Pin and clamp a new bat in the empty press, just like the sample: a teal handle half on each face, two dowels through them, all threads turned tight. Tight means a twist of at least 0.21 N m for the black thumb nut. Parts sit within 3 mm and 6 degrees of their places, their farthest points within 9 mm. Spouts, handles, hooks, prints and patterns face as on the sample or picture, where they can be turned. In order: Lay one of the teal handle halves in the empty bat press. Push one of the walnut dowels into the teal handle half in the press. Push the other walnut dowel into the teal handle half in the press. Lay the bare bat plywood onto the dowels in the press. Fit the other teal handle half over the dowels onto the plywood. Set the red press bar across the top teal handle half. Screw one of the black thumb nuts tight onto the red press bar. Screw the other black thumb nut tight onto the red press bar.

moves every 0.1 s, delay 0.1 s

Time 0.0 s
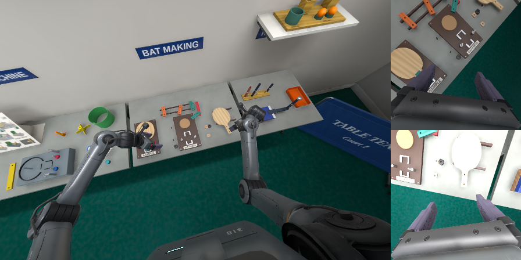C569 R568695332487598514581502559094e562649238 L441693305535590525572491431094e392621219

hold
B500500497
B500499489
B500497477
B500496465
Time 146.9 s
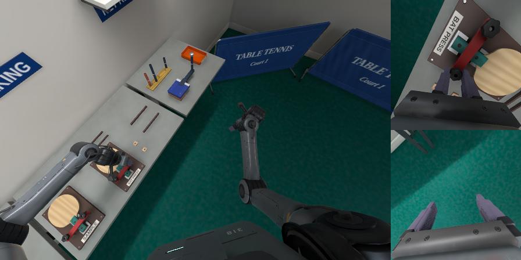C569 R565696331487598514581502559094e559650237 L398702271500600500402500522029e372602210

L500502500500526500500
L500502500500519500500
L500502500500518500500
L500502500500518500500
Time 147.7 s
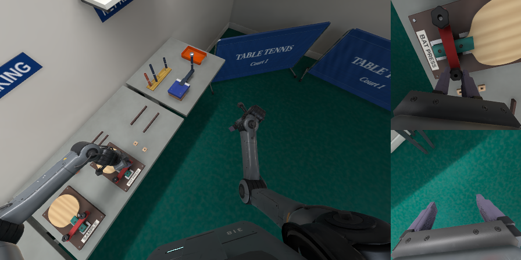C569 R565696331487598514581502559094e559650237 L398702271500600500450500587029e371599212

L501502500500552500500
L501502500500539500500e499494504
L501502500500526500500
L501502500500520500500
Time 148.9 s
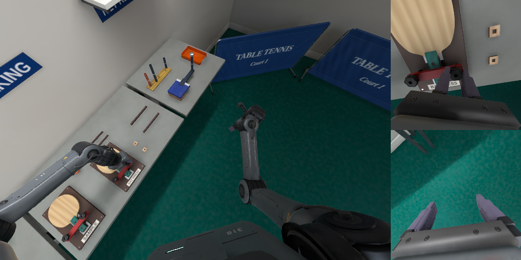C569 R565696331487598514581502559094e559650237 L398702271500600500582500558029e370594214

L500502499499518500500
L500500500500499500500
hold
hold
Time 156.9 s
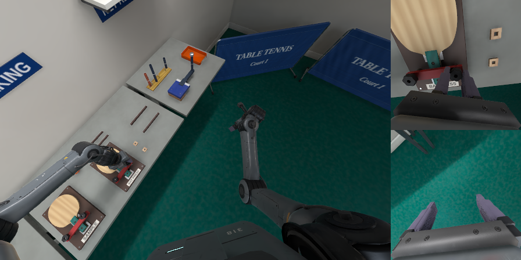C569 R565696331487598514581502559094e558650237 L397703272500600500580500560029e371595214

L501500498499550500500
L501500498499552500500
L501500498499552500500
L501500498500549500500
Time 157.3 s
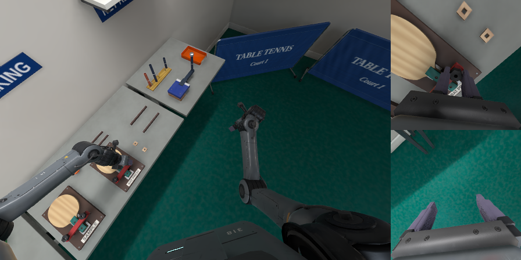C569 R565696332487598514581502559094e559650237 L398702272500600500600500498029e370593216

L500500498500537501500
L500500498500524501500
L500500498500518501500
L500500498500517501500e500495504
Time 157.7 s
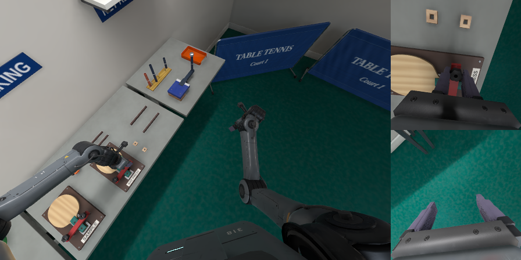C569 R565696332487598514581502559094e559650237 L398702271500600500583500444029e370591217

L500500498500517501500
L500500499500519501500
L500500499500531501500
L500500499500543501513
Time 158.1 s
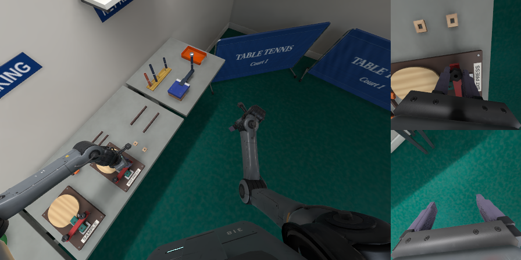C569 R565696332487598514581502559094e559650237 L398702271500600500565500424029e370590218

L500501499500544500500
L500501499500537500500
L500500499500521501500
L499500499500505501500
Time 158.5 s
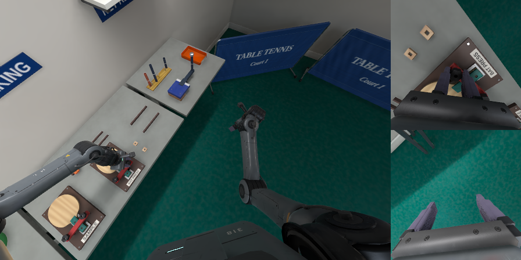C569 R565696331487598514581502559094e559650237 L398703271500600500505500400036e370588219

L499500500500486500500
L500500501500469500500
L500500501500457500500
L500500500500450500500
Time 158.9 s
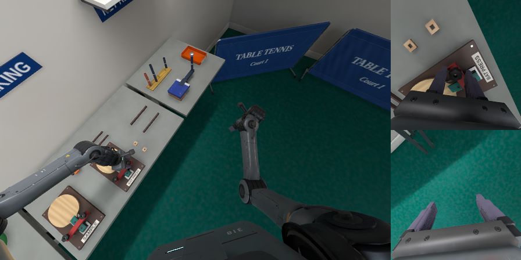C569 R565696331487598514581502559094e559650237 L398703271500600500534500406042e370588219

L500500499500448500500e500505496
L500500500500447500500
L500500501500447500500
L500500500500448500500
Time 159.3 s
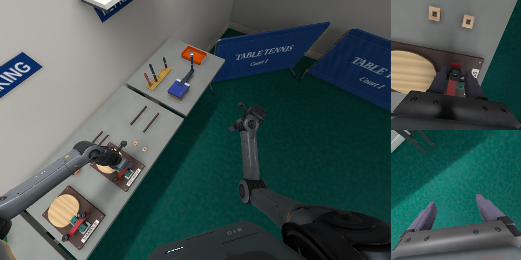C569 R565696331487598514581502559094e559650237 L398703271500600500591500458042e370591217

L500500500500448500500
L500500500500447501500
L500500500500447501500e500502498
L501500500500448500500
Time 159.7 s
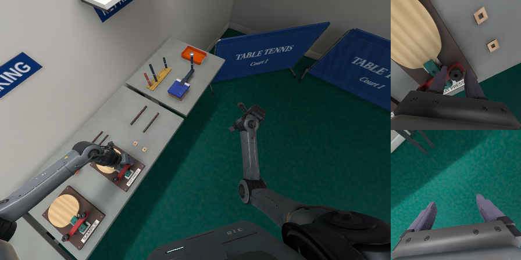C569 R565696331487598514581502559094e558650237 L398703271500600500593500537042e370594215

L500500500500447500500
L500501499500447500500
L500500500500447500500
L500500500500448500500
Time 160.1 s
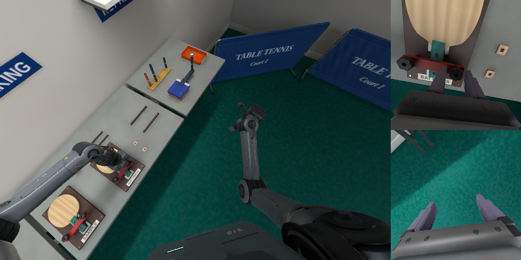C569 R565696331487598514581502559094e558650237 L398703271500600500538500592042e371596213

L500500500500448500500
L500500500500447500500
L500500500500447500500
L500500500500448500500e501503498
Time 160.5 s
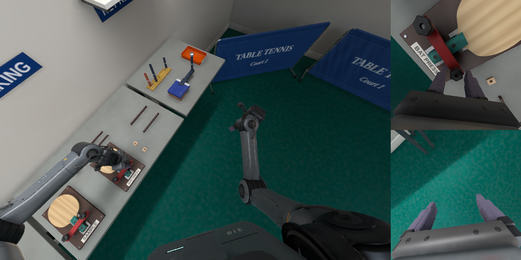C569 R565696331487598514581502559094e558650237 L398703271500600500469500595042e371599211

L500500500500448500500
L500500501500447500500
L500500500500447500500
L500500500500448500500
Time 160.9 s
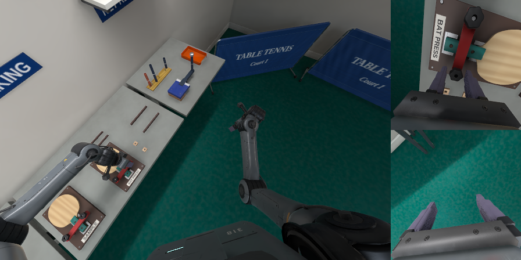C569 R570699333487598514581502558094e563652239 L403705274500600500406500535042e377604213

L500500500500448500500
L500500500500447500500e501504499
L500500500500447500500
L500500500500449500460
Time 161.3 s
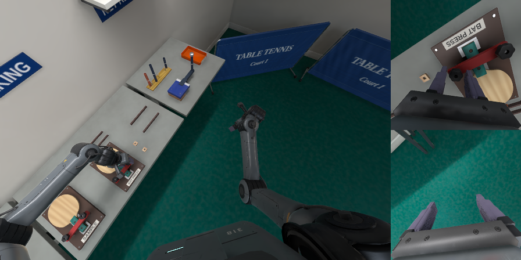C569 R565696331487598514581502559094e558650237 L398703271500600500410500457042e373604209

L500500500500454500460
L500500500500462500460
L500500500500478500500
hold
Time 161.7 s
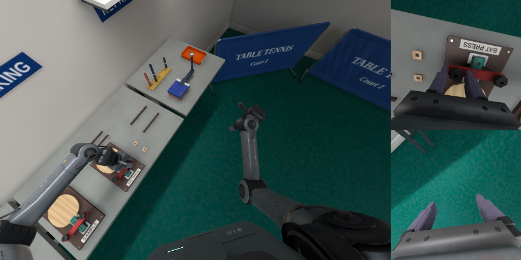C569 R565696331487598514581502559094e559650237 L398703271500600500453500412035e374606208

L500500500500499500470
hold
hold
hold
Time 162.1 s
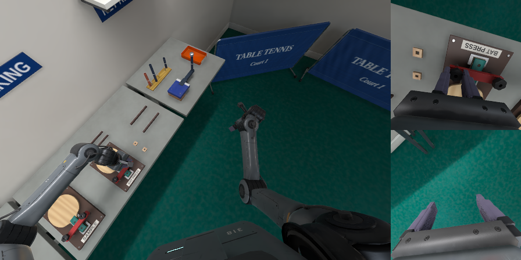C569 R565696331487598514581502559094e559650237 L398703271500600500455500411029e374607207

L500500500500516500500
L500500500500533500500
L500500500500544500500
L500500500500550500500e497492504
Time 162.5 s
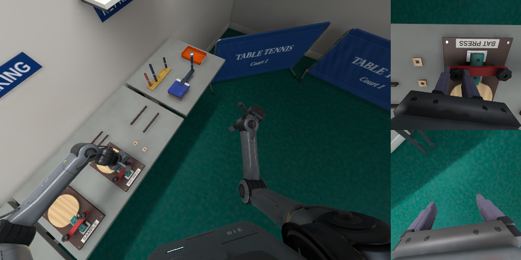C569 R565696331487598514581502559094e559650237 L398703271500600500429500430029e373606208

L500500500500553500500
L500500500500553500500
L500500500500553500500
L500500500500553500500
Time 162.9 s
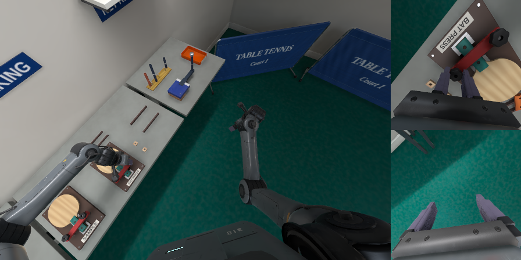C569 R565696331487598514581502559094e559650237 L398703271500600500400500502029e372603209

L501500500500553500500
L501500500500553500500e498492505
L501500500500554500500
L501500500500554500500
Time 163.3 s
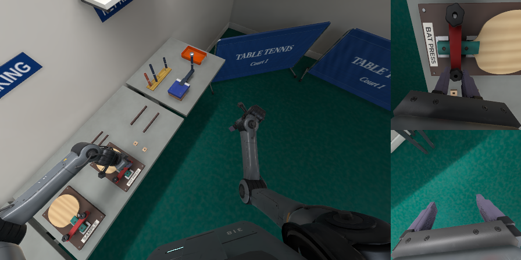C569 R565696331487598514581502559094e559650237 L397703271500600500433500574029e372600211

L501500500500553500500
L501500500500553500500
L501500499500553500500
L501500499500553500500
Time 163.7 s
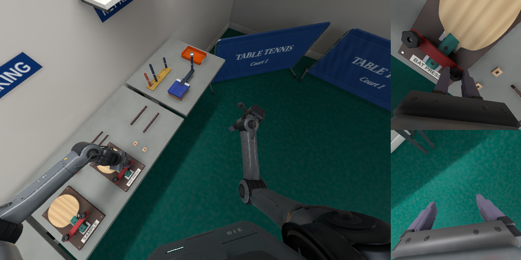C569 R565696331487598514581502559094e559650237 L397703271500600500508500600029e371598212

L501500499500553500500e499492506
L501500499500554500500
L501500499500554500500
L501500499500553500500
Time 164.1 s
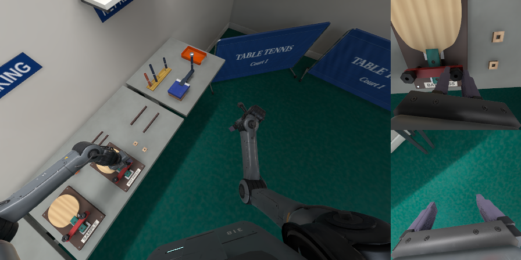C569 R565696332487598514581502559094e559650237 L397703271500600500578500563029e371595214

L501500499500553500500
L501500498500551500500
L501500498500538500500
L501500498500525500500
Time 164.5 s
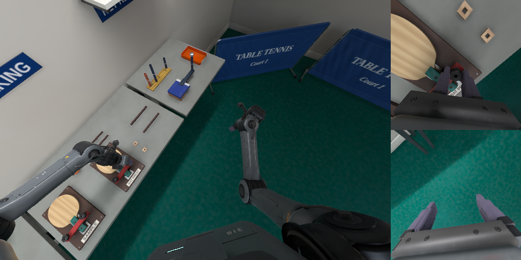C569 R565696332487598514581502559094e559650237 L398703272500600500600500492029e370593216

L500500498500519500500e500495504
L500500498500518500500
L500500498500517500500
L500500498500520500500
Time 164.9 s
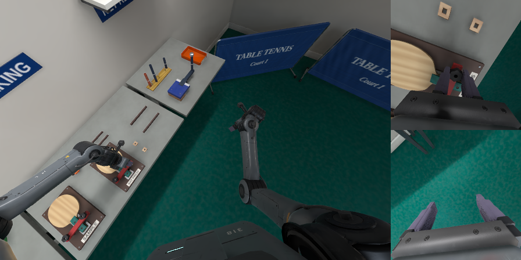C569 R565696332487598514581502559094e558650237 L398703271500600500594500465029e370592217

L500500498500533500500
L500500498500546500500
L500500499500551500500
L500500499500551500513
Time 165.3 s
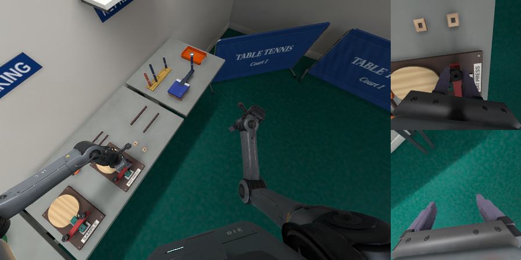C569 R565696332487598514581502559094e558650237 L398703271500600500558500419029e370590218

L500500499500546500500
L500500499500538500500
L500500499500522500500
L500500500501505500500
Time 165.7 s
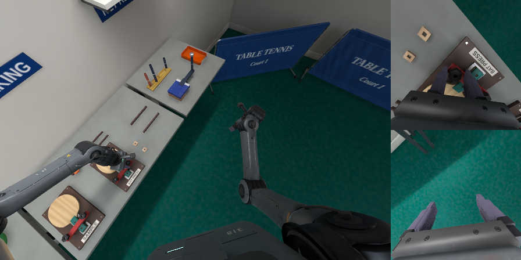C569 R565697331487598514581502559094e558650237 L398703271500600499499499400042e370588220

L500500501501485500500
L499500500500469500500e500502499
L499500500500457500500
L500500500500450500500
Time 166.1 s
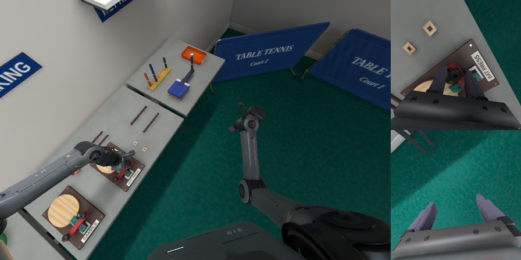C569 R565696331487598514581502559094e558650237 L398703271500600500529500404042e370588219

L500500500500447500500
L500500500500447500500
L500500500500447500500
L500500500500447500500
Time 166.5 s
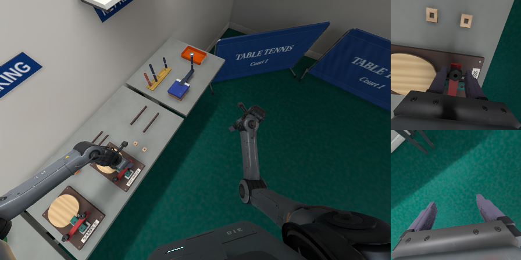C569 R565696331487598514581502559094e559650237 L398703271500600500589500454042e370591217

L500500500500447500500e501505498
L500500500500447500500
L500500500500447500500
L500500500500447500500
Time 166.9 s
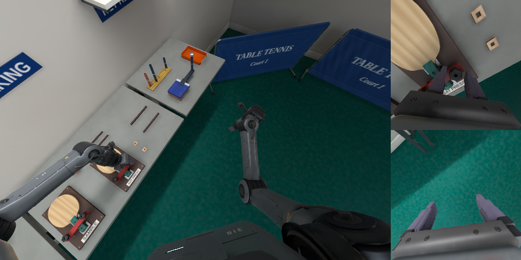C569 R565696331487598514581502559094e559650237 L398703271500600500595500533042e370594215

L500500500500446500500
L500500500500447500500
L500500500500447500500e501504499
L500500500500447500500
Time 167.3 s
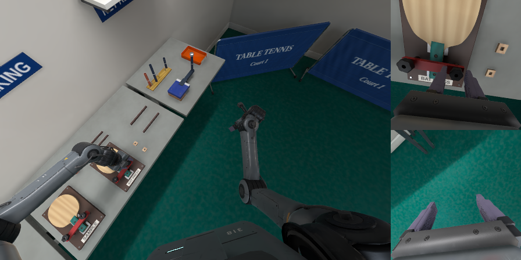C569 R565696331487598514581502559094e558650237 L398703271500600500550500586042e371597213

L500500500500447500500
L500500500500449500500
L500500500500461500500
L500500500500475500500
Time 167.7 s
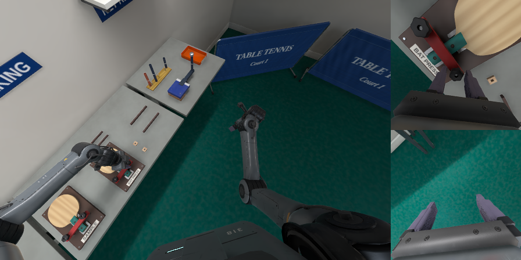C569 R565696331487598514581502559094e559650237 L398703271500600500466500594042e371599212

L500501500500482500500
L500500501500483500500
L501500500500483500500
L501500500500480500500
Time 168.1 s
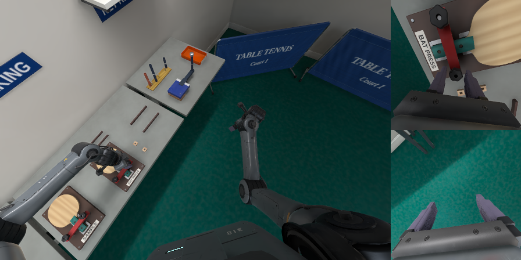C569 R565696331487598514581502559094e559650237 L398703271500600500440500580042e372600211

L500500500500467500500
L499500500500454500500e501502499
L500500500500448500500
L500500500500447500500
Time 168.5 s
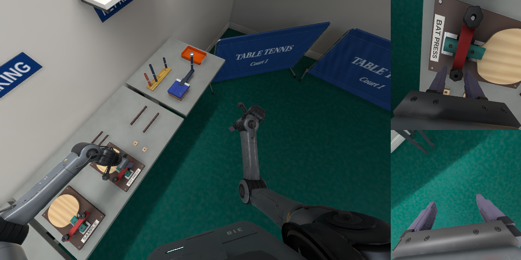C569 R565696331487598514581502559094e558650237 L398703271500600500407500536042e372602210

L500500499500447500500
L500500500500447500500
L500500500500447500500
L500500500500448500460
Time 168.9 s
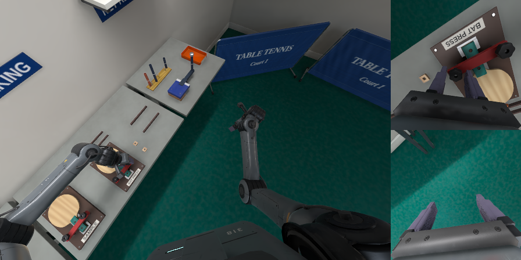C569 R565697331487598514581502559094e558650237 L398703271500600500410500457042e373605209

L500500500500454500460e501503498
L500500500500462500460
L500500500500478500500
L500500500500493500462
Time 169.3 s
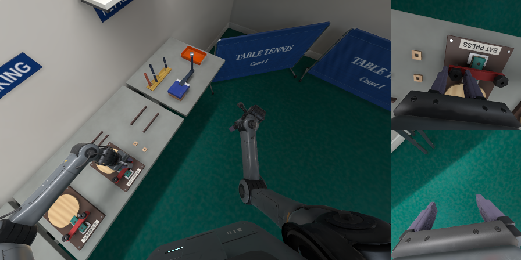C569 R565696331487598514581502559094e558650237 L398703271500600500452500412032e374607208

hold
L500500500500500500500
hold
hold
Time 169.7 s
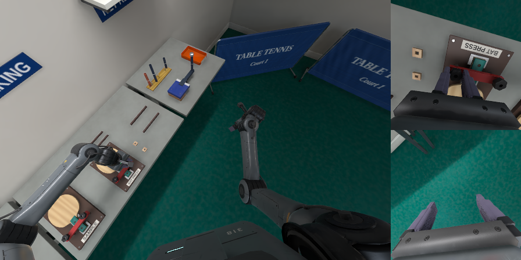C569 R565696331487598514581502559094e558650237 L398703271500600500455500411030e374607208

L500500500500516500500
L500500500500533500500
L500500500500543500500
L500500500500549500500
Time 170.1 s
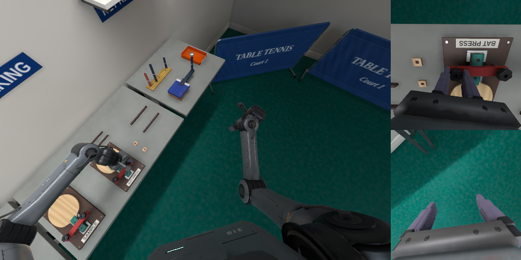C569 R565697331487598514581502559094e558650237 L398703271500600500428500430030e374606208

L500500500500552500500
L500500500500553500500e497492504
L500500500500553500500
L500500500500553500500
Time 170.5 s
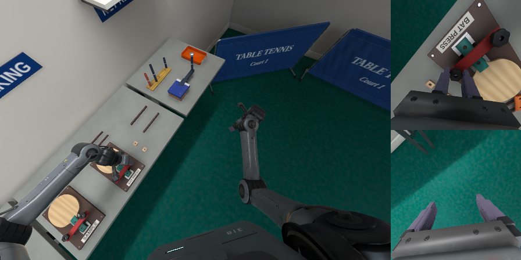C569 R565697331487598514581502559094e558650237 L398703271500600500400500502030e373604209

L501500500500553500500
L501500500500553500500
L501500500500553500500
L501500500500553500500e498492506
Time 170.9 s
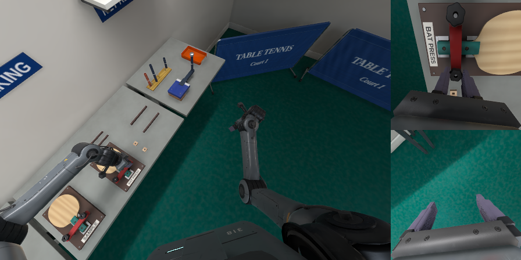C569 R565696331487598514581502559094e559650237 L397703271500600500432500573030e372601210

L501500500500553500500
L501500500500553500500
L501500499500553500500
L501500499500553500500
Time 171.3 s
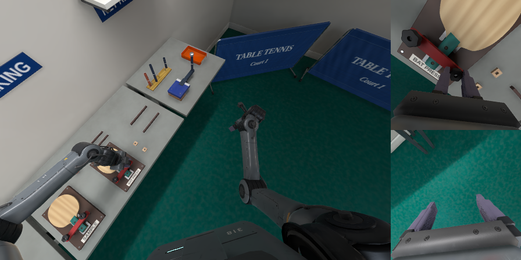C569 R565696331487598514581502559094e559650237 L397703271500600500506500600030e371598212

L501500499500553500500
L501500499500553500500
L501500499500553500500e499491506
L501500499500553500500
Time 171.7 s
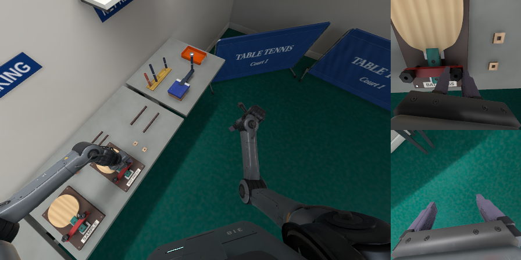C569 R565696331487598514581502559094e559650237 L397703271500600500576500565030e371596214

L501500499500553500500
L501500499500552500512
L501500498500546500500
L501500498500538500500
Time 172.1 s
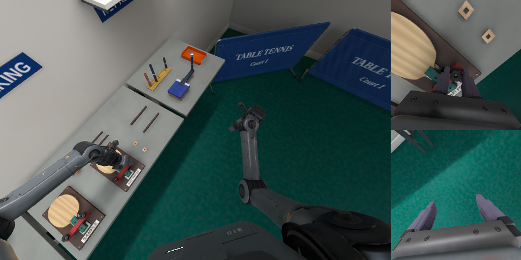C569 R565696332487598514581502559094e559650237 L398703272500600500600500492030e370593216

L500500498500522500500
L500500500500504500500
L500500501500485500500
L500500501500469500500
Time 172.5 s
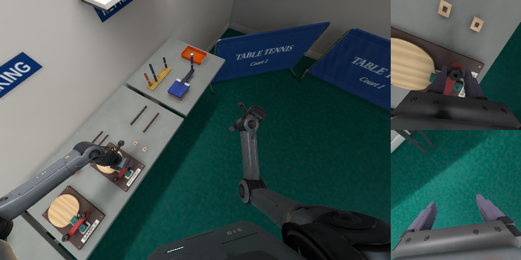C569 R565696331487598514581502559094e559650237 L398703271500600500595500470042e370592217

L499500500500456501500
L500500499500449501500
L500500500500447500500e500503497
L500500500500446500500
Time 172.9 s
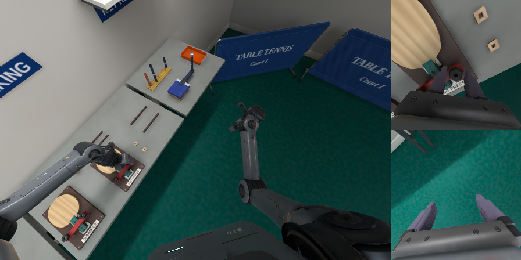C569 R565696331487598514581502559094e559650237 L398703271500600500593500536042e371595215

L500500501500446500500
L500501500500448500460
L500500500500453500460
L500500500500462500460
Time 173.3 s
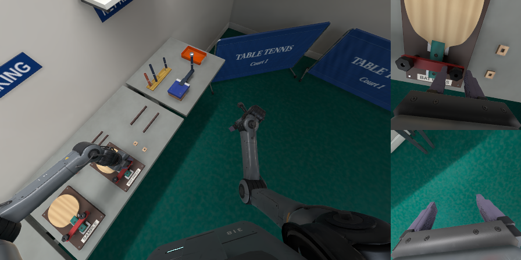C569 R565696331487598514581502559094e558650237 L398703271500600500539500592042e371597214

L500500500500478500500
L500500500
L500500500500499500461
hold
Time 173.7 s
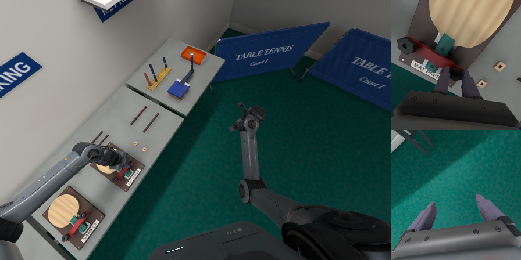C569 R565696331487598514581502559094e558650237 L398703271500600500512500599030e371598213

hold
hold
L500500499500513500500
L500500499500525500500
